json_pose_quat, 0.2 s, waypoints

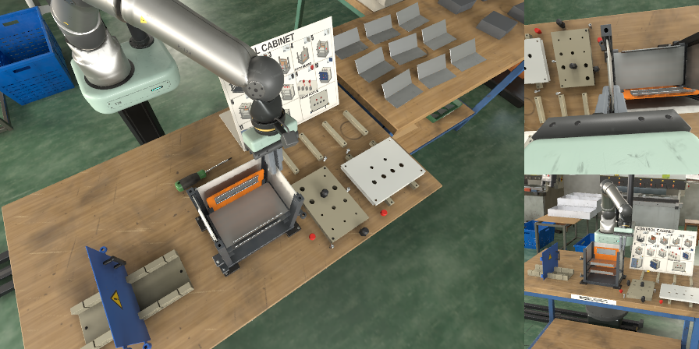R 688 257 212, 29 1 -96, 1 -100 -1, 7. Base. Camera 933 60 750, -40 26 -88, 52 86 2
{"arm": {"position": [0.688, 0.257, 0.212], "rotation": [0.004, -0.989, -0.005, -0.148], "gripper": 0.007}, "base": [0.000, 0.000, 0.000]}

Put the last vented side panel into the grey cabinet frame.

{"arm": {"position": [0.689, 0.256, 0.212], "gripper": 0.014}}
